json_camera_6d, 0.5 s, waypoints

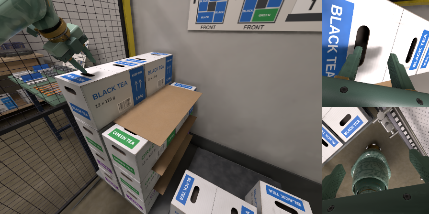R 467 263 54, -1 84 55, 54 47 -70, 110. L -279 -161 464, 11 39 91, 44 -84 31, 45. Base. Head 17 33. Camera 945, 0 -84 -55
{"right": {"position": [0.467, 0.263, 0.054], "rotation": [0.845, -0.289, 0.451, 0.535, 0.467, -0.704], "gripper": 0.110}, "left": {"position": [-0.279, -0.161, 0.464], "rotation": [-0.891, -0.370, 0.261, 0.441, -0.842, 0.310], "gripper": 0.045}, "base": [0.000, 0.000, 0.000], "head": [0.298, 0.580]}

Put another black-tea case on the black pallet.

{"right": {"position": [0.467, 0.263, 0.054], "rotation": [0.845, -0.288, 0.451, 0.535, 0.466, -0.704], "gripper": 0.110}, "left": {"position": [-0.273, -0.146, 0.507], "rotation": [-0.897, -0.360, 0.255, 0.420, -0.873, 0.247], "gripper": 0.045}, "base": [0.000, 0.000, 0.000], "head": [0.297, 0.577]}
